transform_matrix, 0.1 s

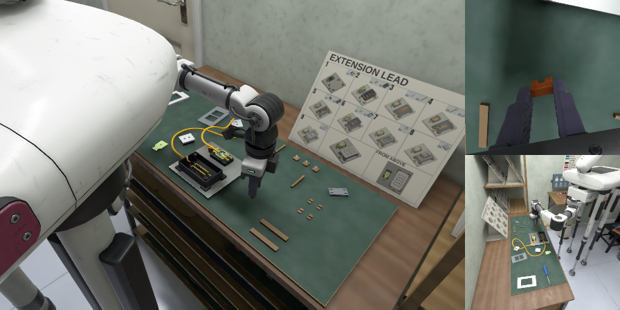R 516 -214 67, 1 2 -100, 100 2 1, 23. Base. Camera -12 -348 636, 71 26 -65, 37 -93 2
matrix: -0.017 1.000 0.007 0.516 1.000 0.017 0.017 -0.214 0.017 0.007 -1.000 0.067; gripper: 0.023
base: 0.000 0.000 0.000

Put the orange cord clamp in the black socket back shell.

matrix: -0.043 0.999 0.006 0.519 0.999 0.043 0.017 -0.207 0.017 0.007 -1.000 0.093; gripper: 0.000
